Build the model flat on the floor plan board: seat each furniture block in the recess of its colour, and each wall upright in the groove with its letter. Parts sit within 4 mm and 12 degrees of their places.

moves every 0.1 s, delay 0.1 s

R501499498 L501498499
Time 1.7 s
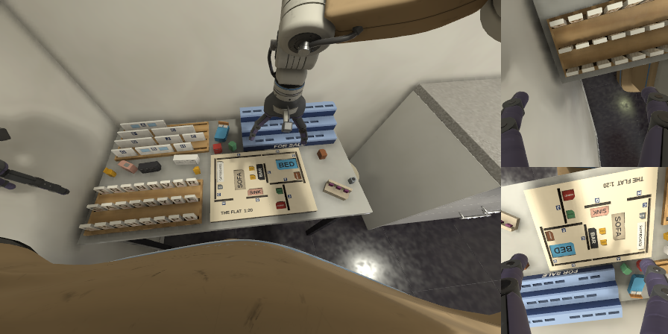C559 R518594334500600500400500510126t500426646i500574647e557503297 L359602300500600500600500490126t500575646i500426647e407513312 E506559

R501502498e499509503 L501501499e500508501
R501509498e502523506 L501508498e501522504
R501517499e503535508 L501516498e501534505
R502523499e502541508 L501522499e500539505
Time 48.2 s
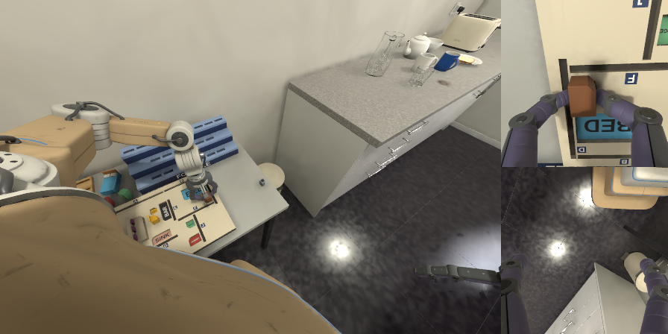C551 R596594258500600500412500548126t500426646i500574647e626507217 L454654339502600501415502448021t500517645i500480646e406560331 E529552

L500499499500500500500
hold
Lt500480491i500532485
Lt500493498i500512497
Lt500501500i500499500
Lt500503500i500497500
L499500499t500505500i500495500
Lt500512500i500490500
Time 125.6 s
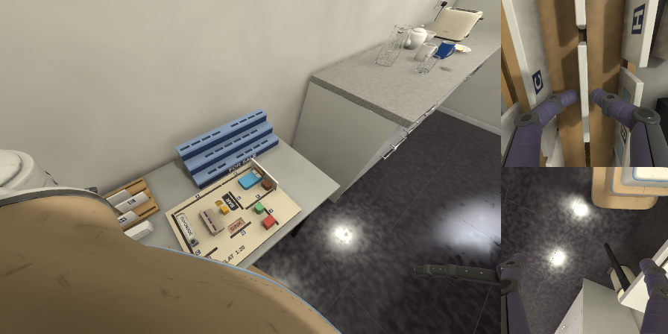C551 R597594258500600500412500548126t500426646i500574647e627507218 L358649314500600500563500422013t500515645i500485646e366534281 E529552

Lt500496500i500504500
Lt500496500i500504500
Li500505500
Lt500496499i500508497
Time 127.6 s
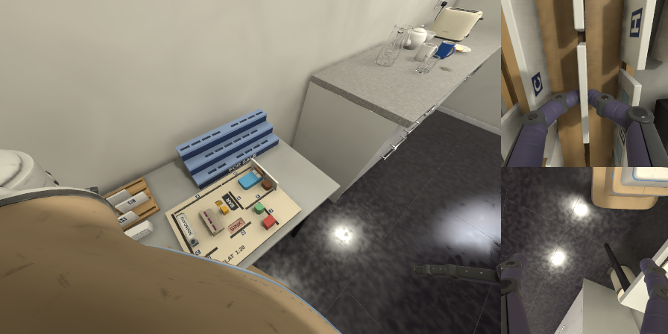C551 R597594258500600500412500548126t500426646i500574647e627507218 L359648314500600501563501422001t500509645i500491646e366533281 E529552

L502460499500501500500e500482481
L506461499500505500500e501483484
L512472501500511500500e501488491
L522484503500520500500
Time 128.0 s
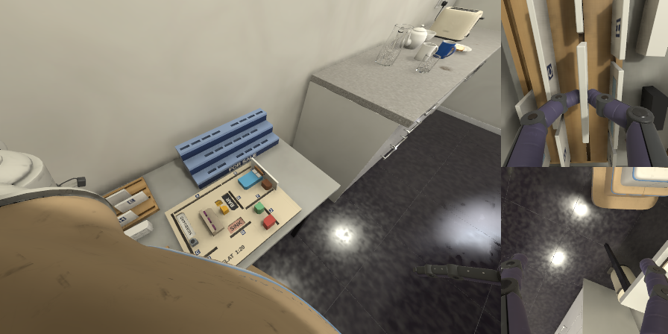C551 R597594258500600500412500548126t500426646i500574647e627507218 L360634314500600501560501420001t500509645i500491646e366526274 E529552

L530494505500527500500
L538498506500534500500
L542499507500538500500
L545499507500539499500
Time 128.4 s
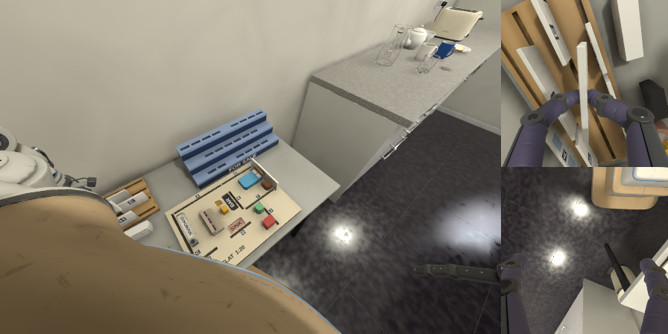C551 R597594258500600500412500548126t500426646i500574647e627507218 L372630316499600501526501403001t500509645i500491646e366523276 E529552

L546499506500540499500e502507522
L546498505500540500500e503512524
L545498506500539500500
L546499506500540499500
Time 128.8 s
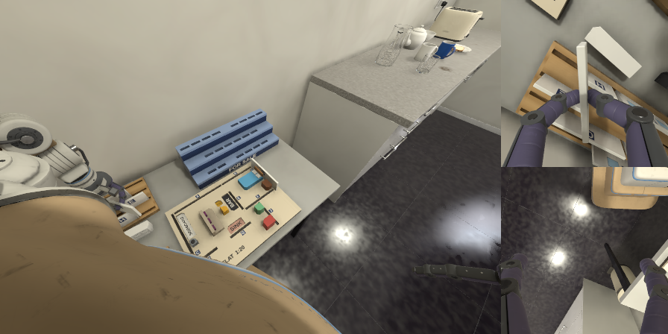C551 R596594258500600500412500548126t500426646i500574647e627507218 L391630319500600501467501405001t500509645i500491646e367526285 E529552

L546499505500539499500
L546498504500539500500
L545498504500539500500
L545499504500539500500
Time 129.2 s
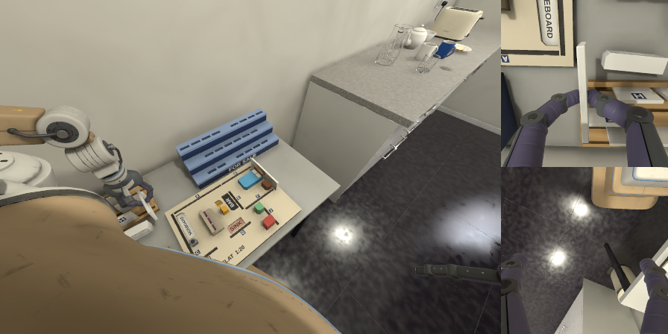C551 R596594258500600500412500548126t500426646i500574647e627507218 L411630322501600500420501440001t500509645i500491646e371532299 E529552

L545499504500538500500
L547499503500539500500
L546499502500538500500e537519541
L547499502500539500500e544509542
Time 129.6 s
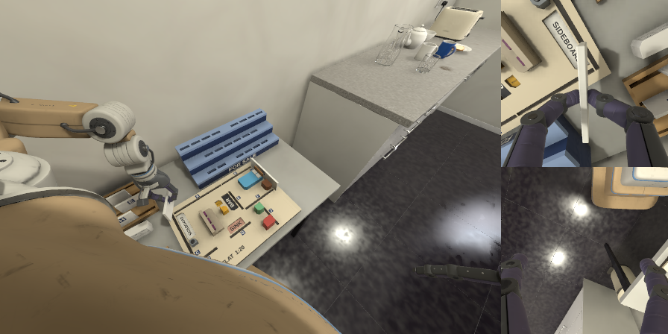C551 R596594258500600500412500548126t500426646i500574647e627507217 L430630324501600500400501493001t500509645i500491646e382542317 E529552

L547498502500539500500e548500540
L545498501500538500500e551494535
L546498500500539500500e555487532
L546498500500538500500e557481527
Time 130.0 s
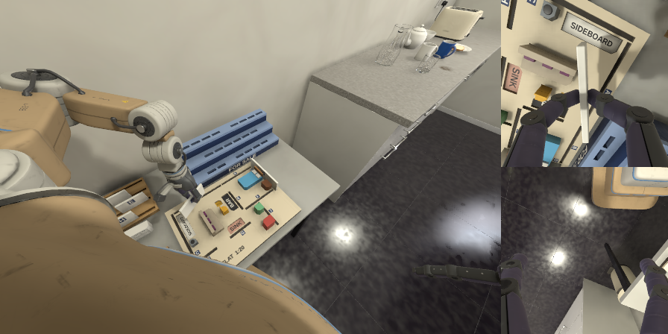C551 R596594258500600500412500548126t500426646i500574647e626507217 L450631325501600499413501549001t500509645i500491646e402543333 E529552

L546498500500539499500e557479520
L545498500500539499500e553486513
L545498500500539499500e552495507
L546499499500540500500e551498504
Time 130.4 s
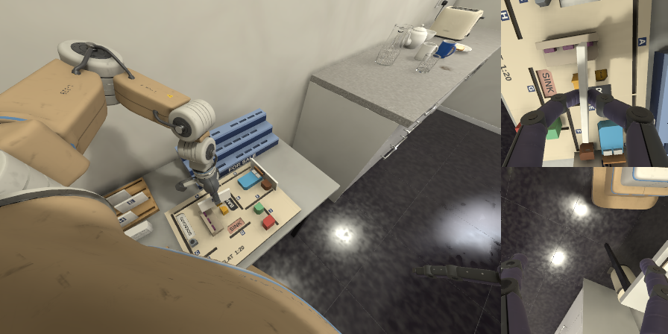C551 R596594258500600500412500548126t500426646i500574647e626507217 L469630326500600499454501589001t500509645i500491646e425536342 E529552

L546499498500540500500
L545499498500539499500
L545498498500540499500
L544499497500540500500
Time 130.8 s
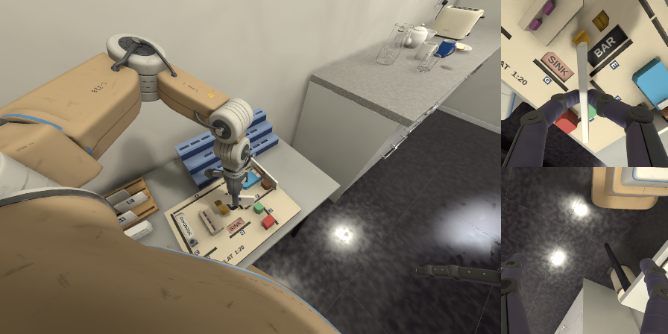C551 R596594257500600500412500548126t500426646i500574647e626506217 L489630325499600499511501599001t500509645i500491646e446535343 E529552

L544499497500540500500
L538500497500535499500
L532502498500529499500
L522510498500521499500
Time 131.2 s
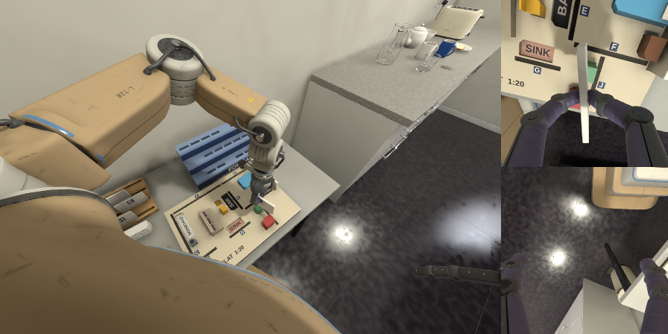C551 R596594257500600500412500548126t500426646i500574647e626506217 L509630324498600499567502574001t500509645i500491646e467534337 E529552

L512518498500513499500
L505524499501507499500
L500526500
L499521500
